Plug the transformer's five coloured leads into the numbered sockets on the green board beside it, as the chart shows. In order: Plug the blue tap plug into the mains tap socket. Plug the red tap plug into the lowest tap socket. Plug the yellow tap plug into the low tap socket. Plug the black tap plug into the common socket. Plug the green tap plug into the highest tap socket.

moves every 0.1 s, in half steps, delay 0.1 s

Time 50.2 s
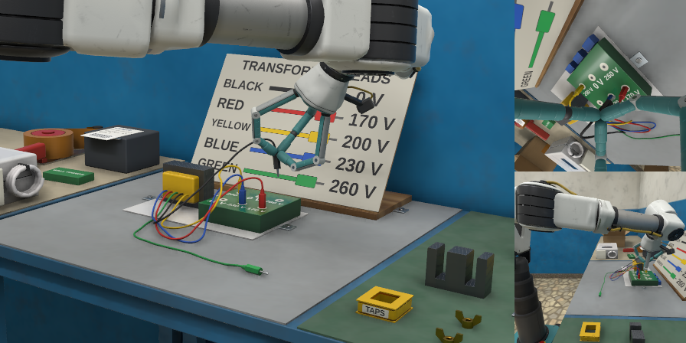C514 R505584594451580535462517409002t500494666i506503665m492506668e527520480

R476556552
R475546529t500502499i499500500
R482528513t500502500i500500501
hold
hold
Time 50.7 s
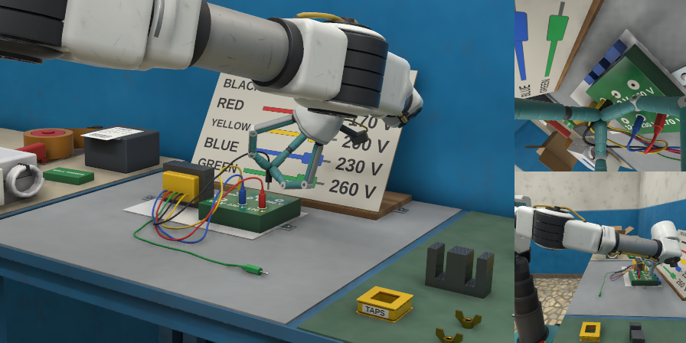C514 R502593605446571544456521413003t500494666i506504666m492506668e521531486

Ri499499500
hold
hold
R487500497503500495500
R479500497509500489500
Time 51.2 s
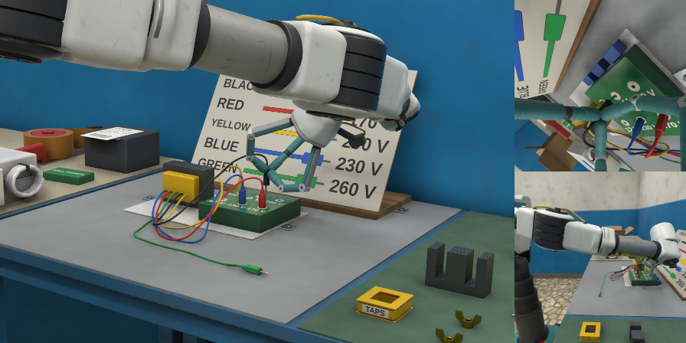C514 R501594606446571545456522413003t500494667i506504666m492506668e521531486

R477502498
R480504498
R487506500
R490508501
R493506501
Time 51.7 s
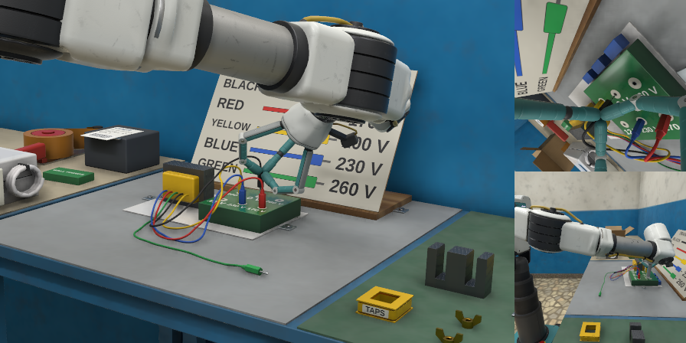C514 R499595606449572548457527414003t500494667i506504666m492506668e523531483

R494506499499498498500
R496502498491498489500
R496500498481498477500e487452534
R496496498473498468500
R499496498469498463500
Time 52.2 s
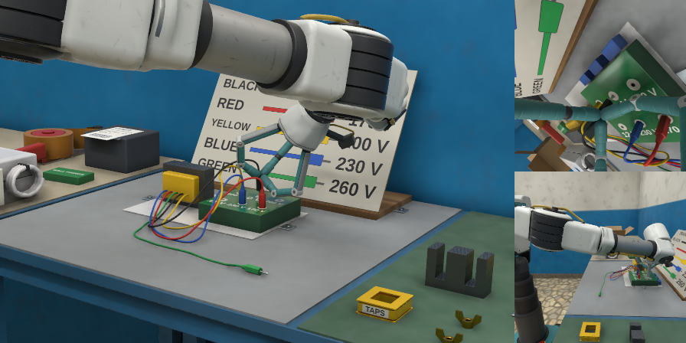C514 R498597606452575545459526412003t500494667i506504666m492506668e522530485

R499496498468498462500
R500498497468498462500
R500498497468498462500
R500498497471498462500
R502498499478498471500
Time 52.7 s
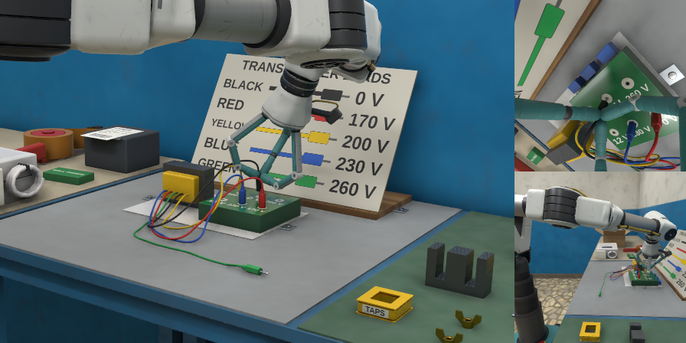C514 R500598604472592527466517407003t500494667i506503666m491506668e515516496

hold
hold
hold
hold
R496498498
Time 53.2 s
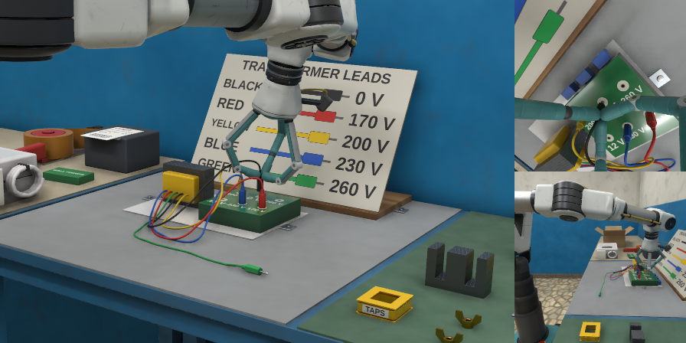C514 R501598603484597518468512406003t500494667i506503666m491506668e509512502

hold
Rt500503498i499499499
R497500500t500503499
R497506500
R497516500i499500500
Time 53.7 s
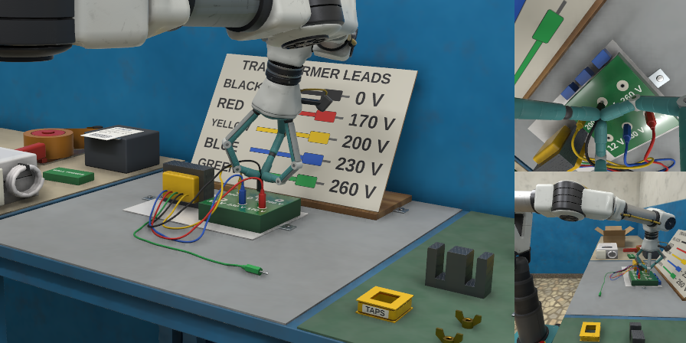C514 R501598603484597518468512406003t500494667i506503666m491506668e509512502

R496524498
R496528498
R496526498
R496526498m505496498
Ri499499499m506496498
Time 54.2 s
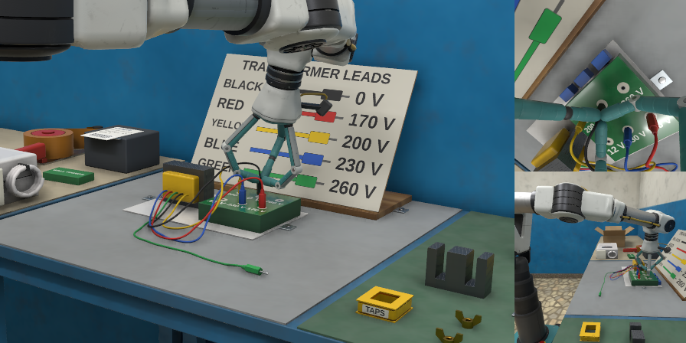C514 R501600604484597518468512406003t500494666i505504666m491507667e509514502

Rt500503499
R496506495
R496498495
R497494497
R496492498
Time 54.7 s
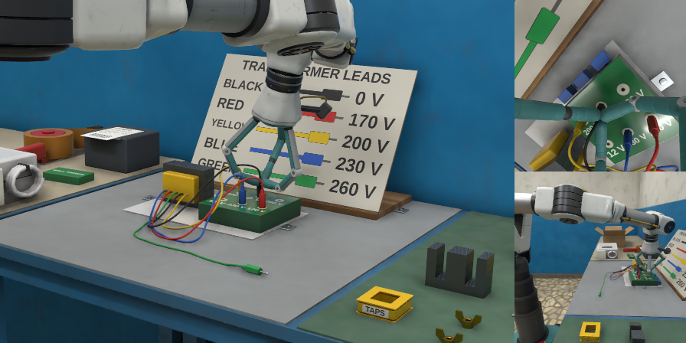C514 R501601604484597518468512406003t500494666i505503666m491506667e508514502

hold
hold
Rt500502499i500499500m505497497
hold
hold
hold
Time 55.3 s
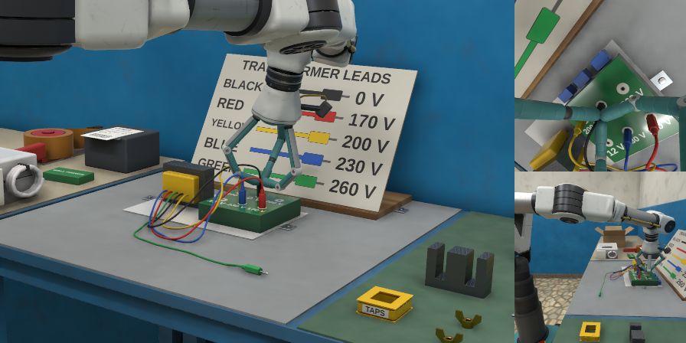C514 R501600604484597518468512406003t500494667i505503666m491506669e509514502

hold
R497494497
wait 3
R496496498m504497497
Rt500500499i502501500m502498498
Rt500494500i506504501m497501499
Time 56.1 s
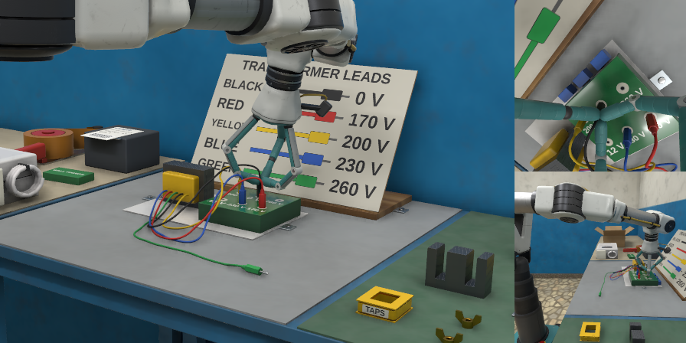C514 R501600603484597518468512406003t500493667i506503666m491506668e509514502

Rt500490500i509505501m494503499
Rt500490501i507504501m493503500
Rt500495500m496502500
R499496498t500499500
R502482493
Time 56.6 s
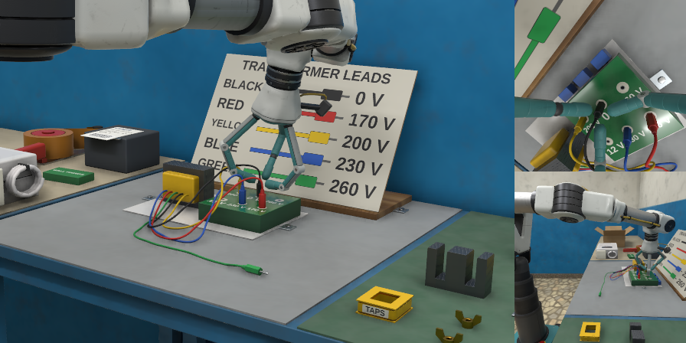C514 R501600603484597518468512406022t500482667i515508667m485509668e509513502

R507462484499500498500
R511436460492498494500
R509420433484494487500
R494428403474490478500
R482450379466486471500
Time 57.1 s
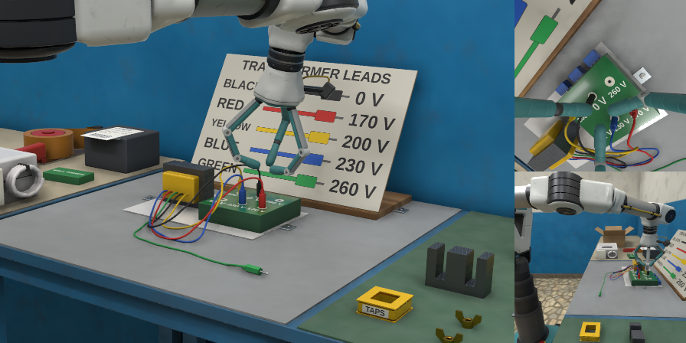C514 R503591597487598513470509405021t500483667i515508667m485509667e512507499

R468476365459484467500e504426486
R463494359456484466500e495434494
R459506357455484465500
R456510357455484465500
R456512357455482465500
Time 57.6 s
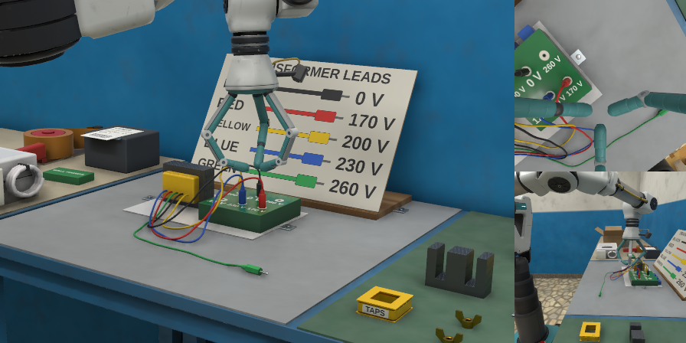C514 R499587569509599488480490403021t500483667i515508667m485509667e515492495

R454514358455482465500
R457528364456484463500
R460546374458484465500
R469568404462486470500
R478578433468488474500
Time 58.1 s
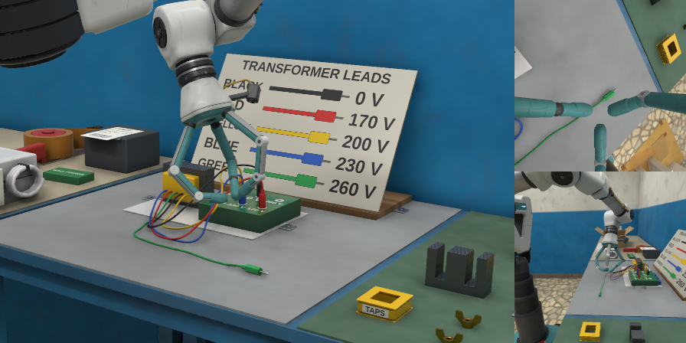C514 R493592541534587464486467407021t500483667i515508667m485509667e509487499

R486572465477492482500e456554547
R492556484e469538531
R496532495e484524516
R497516497
hold
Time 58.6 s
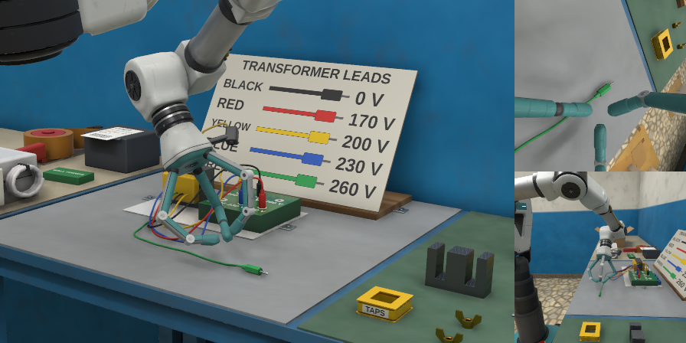C514 R492603534544578455486457411021t500483667i515508667m485509667e502495507

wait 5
R498500501
hold
hold
hold
hold
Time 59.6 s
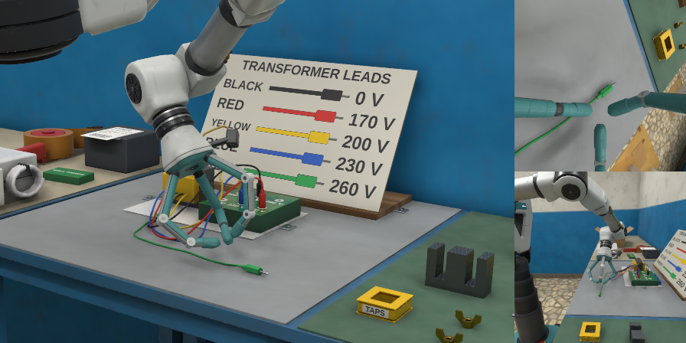C514 R492604534544578456486457411021t500483667i515508667m485509667e502496507

R505500496
R512506490500502500500
R527514483e529520481
R536524478500504500500e538534476
R536532478502504499500e538536474
R529534481502504499500
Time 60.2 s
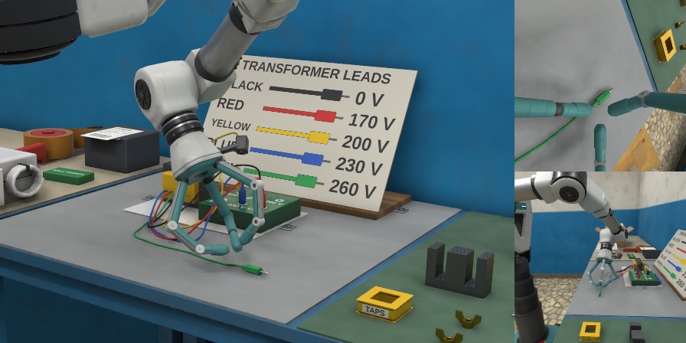C514 R496607532543578455485457411021t500483667i515508667m485509667e505498505

R517530489502504499500
R505524493t500503500i498499500m502499500
R502516499t500505500i496498500m504498500
Rt500505500i496498500m504498500
R499504498t500504500i496498500m504498500
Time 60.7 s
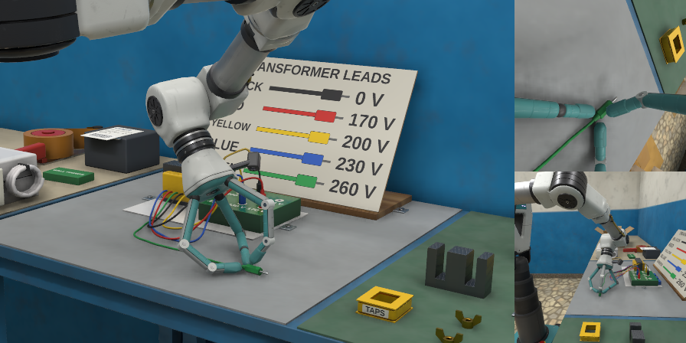C514 R499612530543578455483458411014t500487667i512507667m488507667e508503503

Rt500504501i496498500m504497500
R499504498t500504501i500500501m504497500
Rt500504500m504497500
R497506500t500501499i498499499m502499499
Rt500503498i494497498m504497497
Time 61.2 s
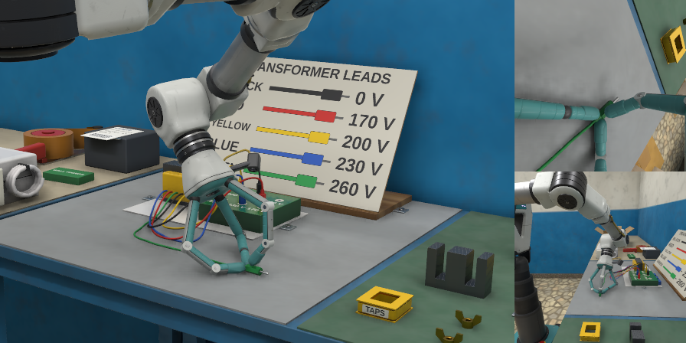C514 R499613530543578455483458411007t500492668i511507667m492505668e508503503

hold
hold
R497492497
R497478497
R497454497505502506500
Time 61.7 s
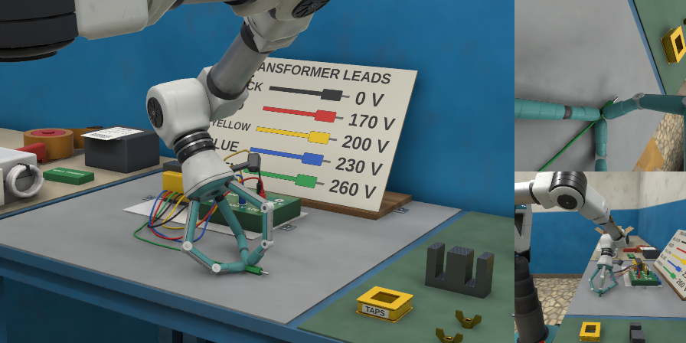C514 R499613530543578455483458411005t500493667i509505666m492505667e508503503

R499426498513506515500t500502499i499499500m504497498
R501402504526510528500
R504386515535514539500
R514384538541516546500i499499500
R522392560545518551500t500503499
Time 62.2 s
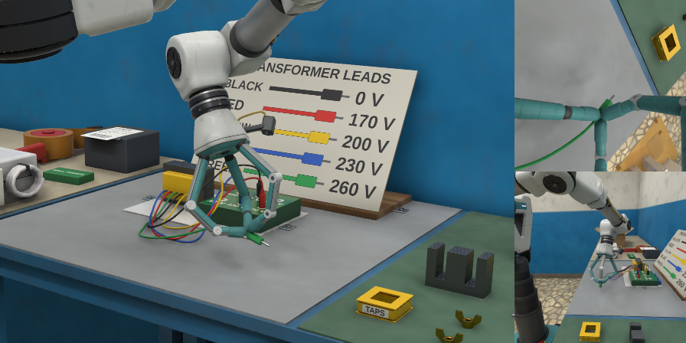C514 R499598532528589464484468407003t500493667i507504666m492505668e517493492

R531416586546518552500
R537442607549520553500i498499500
R543466620549520553500m505497497
R545480626549520553500
R548488629549520553500e524580469
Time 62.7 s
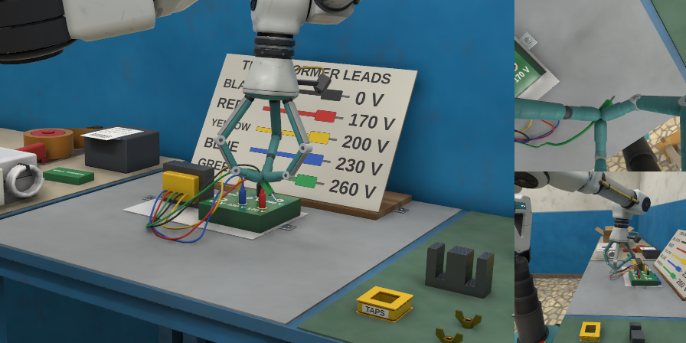C514 R503585552491599493479491403003t500493667i506504666m492505668e530493474

R548492629551520551500e516588482
R547496631551520551500e506598495
R545500629551520551500e496608508
R540510628551520551500
R531522625547518547500
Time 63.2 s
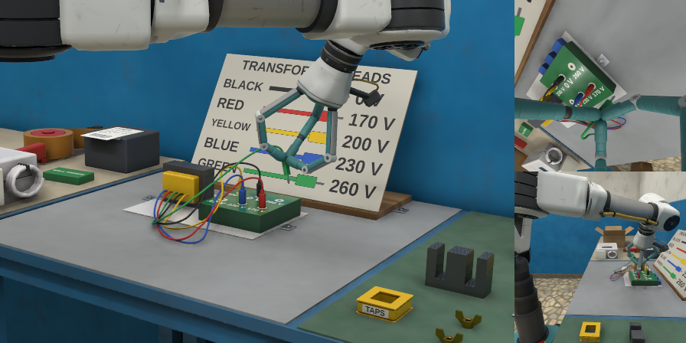C514 R510583580458587526466512407003t500493667i506504666m492505668e533509471

R513542606534514534500
R495556585521508519500
R481556555
R476546531
R483528511t500502499i499499500m504497498
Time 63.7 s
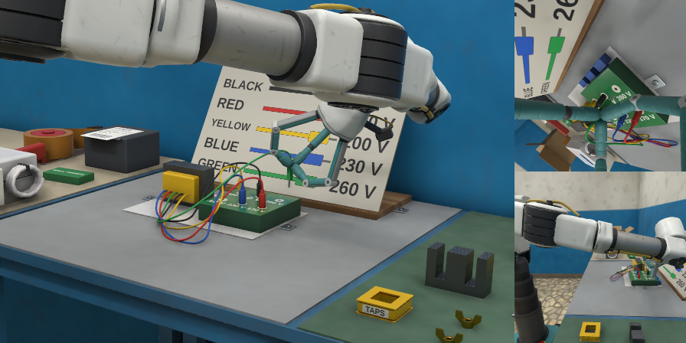C514 R511591599445571544457521412003t500493667i506504666m492506668e525527481

R490514503
R494504499
Rm504497497
hold
hold
hold
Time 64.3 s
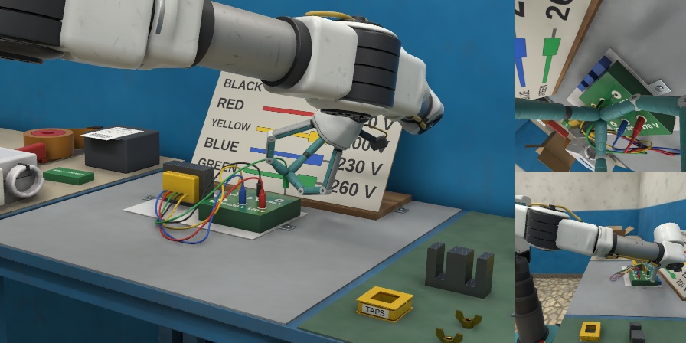C514 R510594600446571545457522413003t500493667i506503666m492505669e524530482

hold
R489500499499500493500
R482502497498500486500
R480504498498500486500
R483506498
R487506500
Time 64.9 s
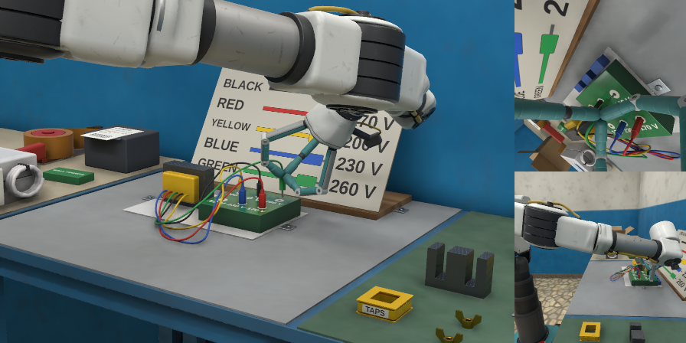C514 R508595600450574544458524412003t500493667i506503666m492505669e525528481

R488508502
R490506501
R493506501499500498500
R497502500491500489500
R499500498485498479500
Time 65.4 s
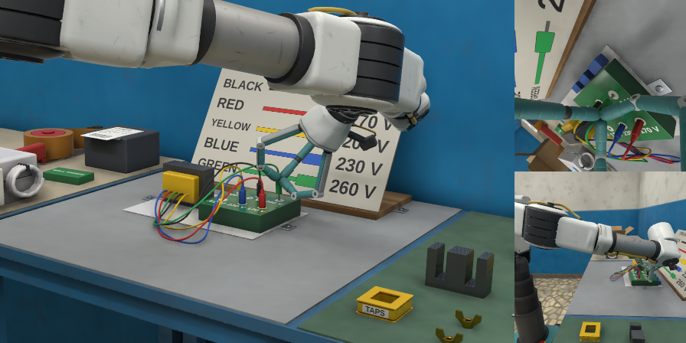C514 R507596600451575544458524412003t500493667i506503666m492505669e525528481

R499496498477498470500
R499496498473498465500
R499496498472498463500
R499498498472498463500
R499498498472496463500
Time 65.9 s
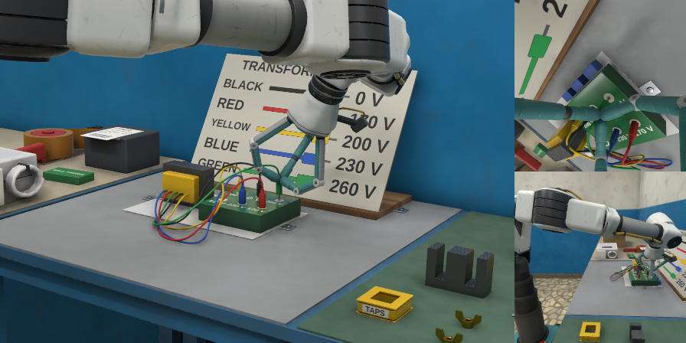C514 R508597599466589531464518409002t500493667i506503666m492505668e522519488

R499498498475498464500
R500498497481498474500
hold
hold
R499498498
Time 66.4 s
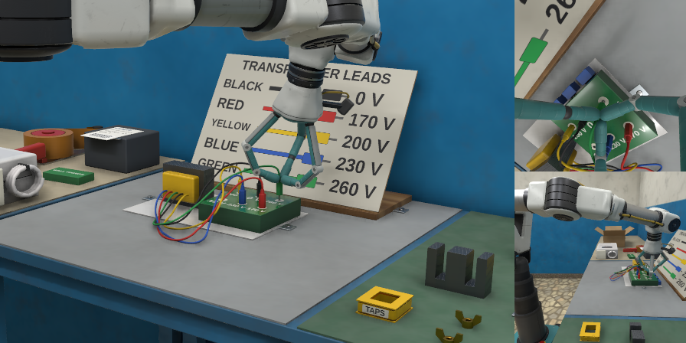C514 R509598598483597518468512406003t500493667i506503666m491506668e515512497

hold
hold
Rt500503499
R497502500
R497510500
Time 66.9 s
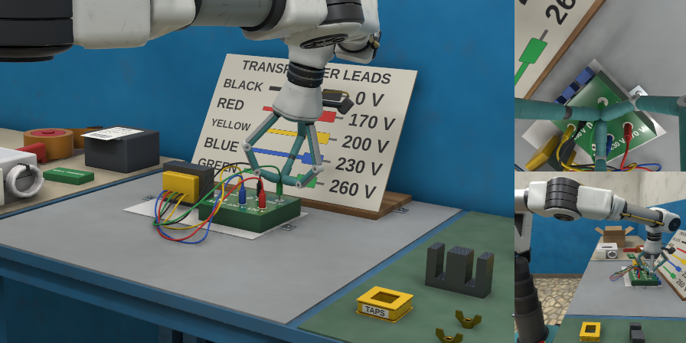C514 R509598598483597518468512406003t500493667i506503666m491506668e514512497

R497518500
R499524498
R497528497499500498500
R497526497
R497526497i499499499
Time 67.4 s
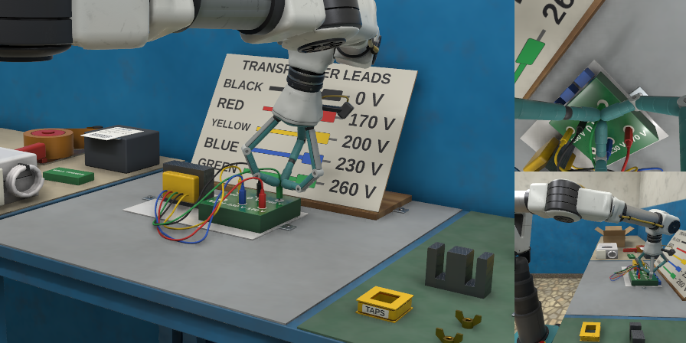C514 R509600598483597518468512406003t500494666i506503666m491506668e514513497

Rm506495497
R499514498t500503499
R497506497m506495498
R497498497
R497494497
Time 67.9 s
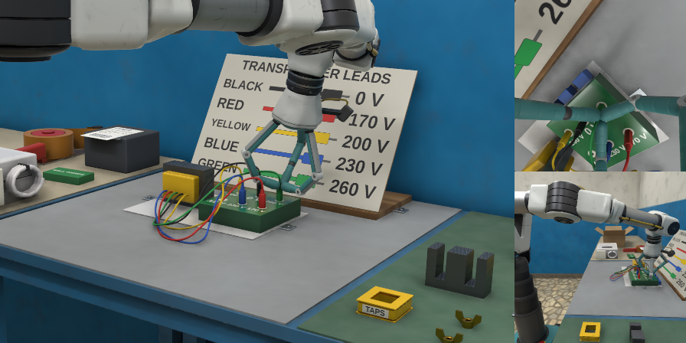C514 R509601598484597518468512406003t500494666i505503666m491506667e513514498

R497492497
hold
Rt500503499i499500500
Rm505496497
hold
hold
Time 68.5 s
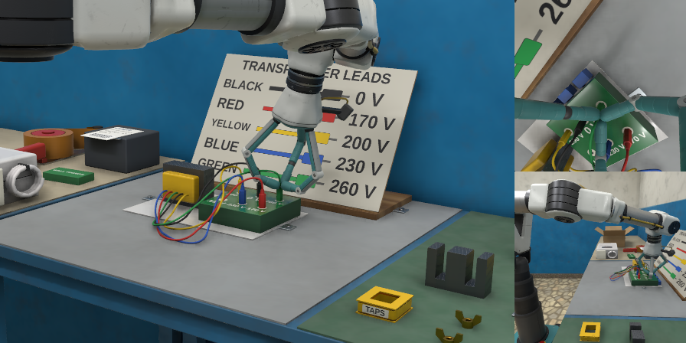C514 R509600598484597517468511406003t500493667i505503666m491506669e514513497

R497496500
Ri500499500
Rt500501499i501500500m504497497
Rt500495500i505503501m499500498
Rt500491500i508505501m495502498
Rt500490500i508505501m494503499
